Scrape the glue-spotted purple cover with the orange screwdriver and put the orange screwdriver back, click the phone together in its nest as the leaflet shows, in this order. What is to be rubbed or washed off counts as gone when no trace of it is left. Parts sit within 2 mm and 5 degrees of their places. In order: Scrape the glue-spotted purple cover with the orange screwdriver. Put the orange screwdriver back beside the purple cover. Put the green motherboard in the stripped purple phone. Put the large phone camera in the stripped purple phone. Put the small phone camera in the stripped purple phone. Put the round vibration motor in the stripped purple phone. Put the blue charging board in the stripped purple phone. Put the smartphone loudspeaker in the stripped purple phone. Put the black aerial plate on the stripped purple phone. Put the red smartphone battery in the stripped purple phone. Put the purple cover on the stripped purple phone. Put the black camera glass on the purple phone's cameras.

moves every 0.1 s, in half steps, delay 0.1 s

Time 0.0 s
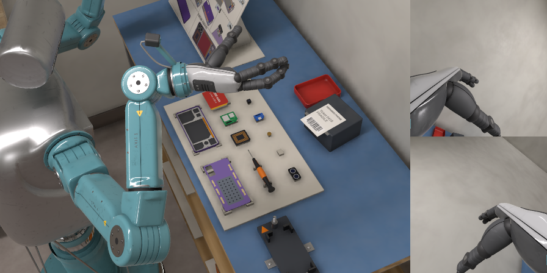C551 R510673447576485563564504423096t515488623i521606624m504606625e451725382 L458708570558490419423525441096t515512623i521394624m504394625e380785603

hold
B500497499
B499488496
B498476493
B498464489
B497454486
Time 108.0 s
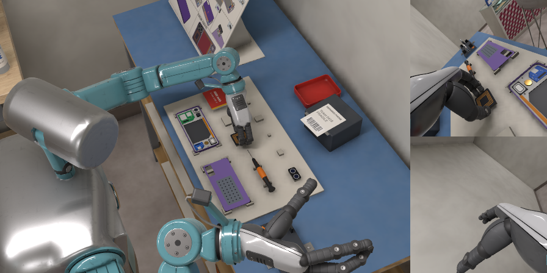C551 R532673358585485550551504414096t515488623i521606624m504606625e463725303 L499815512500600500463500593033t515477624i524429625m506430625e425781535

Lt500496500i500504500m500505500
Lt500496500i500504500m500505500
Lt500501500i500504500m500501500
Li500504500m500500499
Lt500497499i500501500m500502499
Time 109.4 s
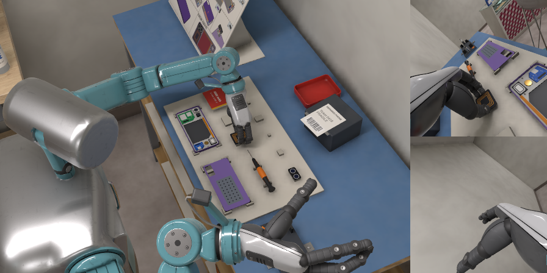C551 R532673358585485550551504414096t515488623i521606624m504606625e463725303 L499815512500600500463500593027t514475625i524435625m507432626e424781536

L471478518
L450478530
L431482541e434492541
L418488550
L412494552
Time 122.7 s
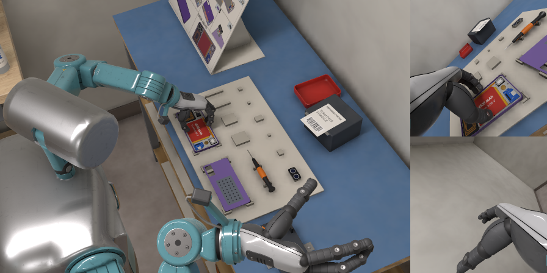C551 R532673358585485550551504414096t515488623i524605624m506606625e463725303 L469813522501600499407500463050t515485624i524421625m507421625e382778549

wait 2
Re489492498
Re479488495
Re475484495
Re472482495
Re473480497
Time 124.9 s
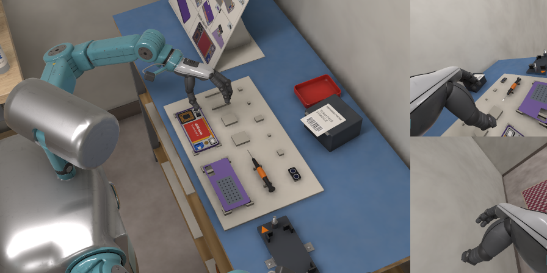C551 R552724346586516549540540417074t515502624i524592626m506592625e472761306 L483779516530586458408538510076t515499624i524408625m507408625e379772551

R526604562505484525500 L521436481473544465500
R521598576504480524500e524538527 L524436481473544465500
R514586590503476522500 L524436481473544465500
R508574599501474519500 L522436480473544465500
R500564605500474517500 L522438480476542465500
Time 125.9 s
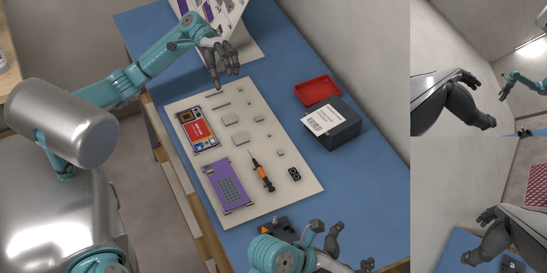C551 R552761396550540577556553436076t515502624i524592625m506592625e487775324 L492750506522544413457585532076t515499624i524408625m507408625e416786538

R460526618489468505500e536512570
R454520617487466502500e535508571
R446518615486466500500e531506573
R442516613484466499500
R434514609482464495500 L500500500
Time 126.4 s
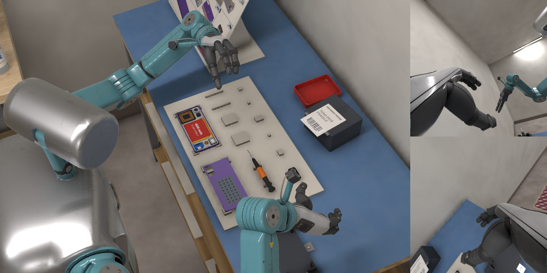C551 R537769430522552583574547451076t515502624i524592625m506592625e498777347 L492749506521543412459585532076t515499624i524408625m507408625e418785537

R428514606481464494500
R421512601479464490500
R416514597476462487500e514482580
R412516590473462482500e515468575
R409520583469462480500e516450572
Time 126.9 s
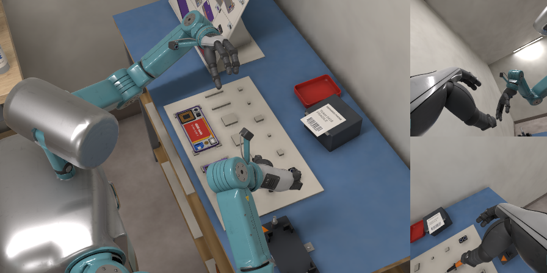C551 R517773454503566575589532469076t515502624i524592625m506592625e501776365 L492749506521543412459585532076t515499624i524408625m507408625e418786537

R408524574467462477500e513436569
R411526564466464472500e509428569
R418530550465466471500e503420568
R427534539466468468500e497410566
R438534526463470465500e487404565
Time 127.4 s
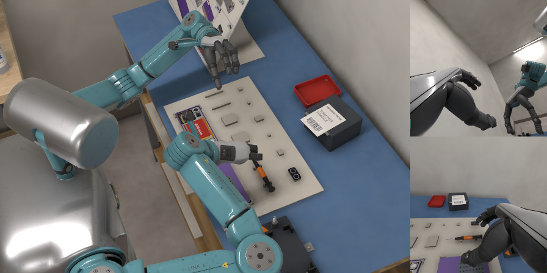C551 R492782471503587549600498497076t515502624i524592625m506592625e504754388 L492749506521543412458585532076t515499624i524408625m507408625e418786537

R448534516464472462500e478422566
R461532507464474462500e473450563
R472532502464478459500e472472558
R484534499466480465500e476492546
R493540500470484477500e486516529
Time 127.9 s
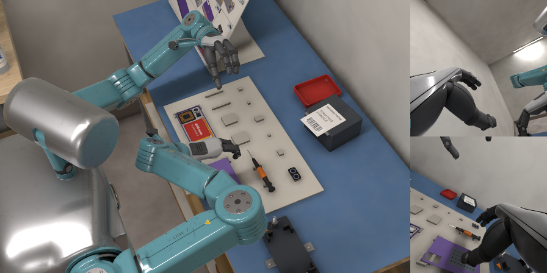C551 R483791472528593522591466525076t515502624i524592625m506592625e497741404 L492749506521543412459585532076t515499624i524408625m507408625e418785537

R503548505474488498500e498542508
R514554513479492519500e508548490
R521556517483496531500e509540484
R521558517485500537500e509532482
R519550514487500534500
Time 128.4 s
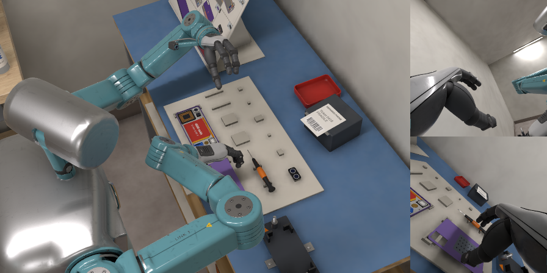C551 R486806474512599504592487536076t515502624i524592625m506592625e498751403 L492749506521543412458585532076t515499624i524408625m507408625e418786537

R514534510493500525500
R506518505496500515500
R502506503
R501502502
hold
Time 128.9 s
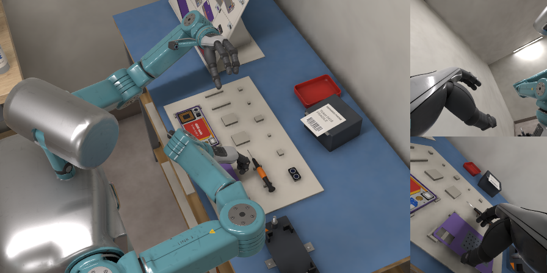C551 R487810476500600500593500537076t515502624i524592625m506592625e498754402 L492749506521543412458585532076t515499624i524408625m507408625e418786537

hold
R500504500
R500510500
R500518500
R499522498
R500518500
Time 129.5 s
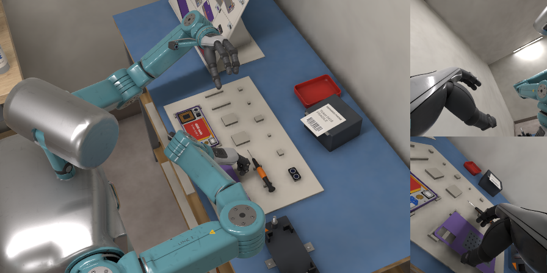C551 R487813476500600500593500537076t515502624i524592625m506592625e498756402 L492749506521543412458585532076t515499624i524408625m507408625e418786537

R500512500
R500506500
hold
Rt500502500i500499500
Rt500507500i500494500m500495500
hold
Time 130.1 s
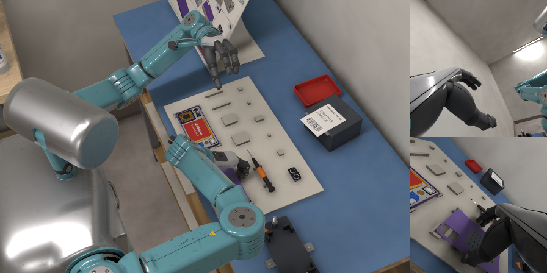C551 R487815476500600500593500537074t515503624i524592625m506592625e498757402 L492749506521543412458585532076t515499624i524408625m507408625e418786537

Rt500506500i500494500m500495500
Rt500501500i500494500m500495500
Ri500499500m500495500
Ri500501500m500495500
Rt500504500i500498500m500499499
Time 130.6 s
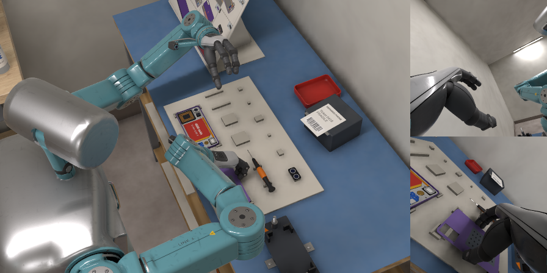C551 R487815476500600500593500537064t515506624i524586625m506584626e498757402 L492749506521543412458585532076t515499624i524408625m507408625e418786537

Rt500508500i500495500m500498499
Rt500510500i500494500m500497499
R500502500t500510500i500495500m500496500
Rt500510500i500495500m500495500
Ri500495500
R500500500
R500498500t501510499
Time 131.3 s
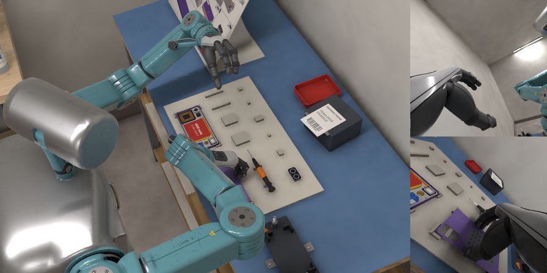C551 R487815476500600500593500537055t515512625i524580625m506583625e498757402 L492749506521543412459585532076t515499624i524408625m507408625e418786537

R500494500
R500488500
R500490500
hold
hold
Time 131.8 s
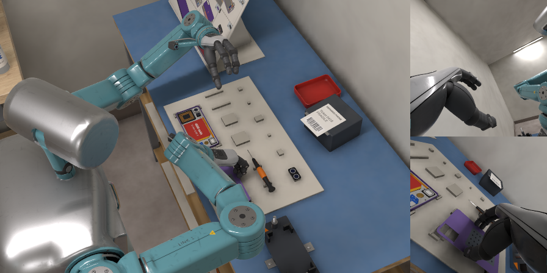C551 R487813476500600500593500537055t515512625i524581625m506583625e498756402 L492749506521543412459585532076t515499624i524408625m507408625e418786537

R500486500t501513499i499494500m500493499
R502472499501500502500t501520497i499491499m500490498
R504454499504504509500t501521497i499490499m500489498
R510444500505512518500t502522497e510474483
R516440499510520532500t502523496i499489498m500488497
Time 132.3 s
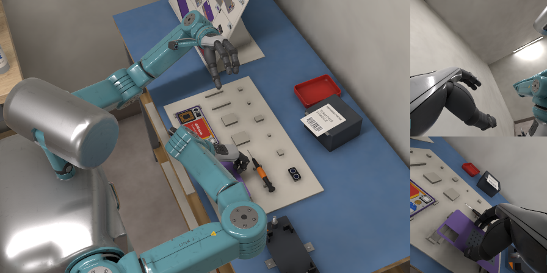C551 R488805476493600502594505533055t514512625i524580626m506583625e499753400 L492749506521543412458585532076t515499624i524408625m507408625e418786537

R520442498515524543500t502525496
R525444497518528551500
R525448497518532553500t503526495i499488498m499487497
R525450497517532556500
R525452497519532555500
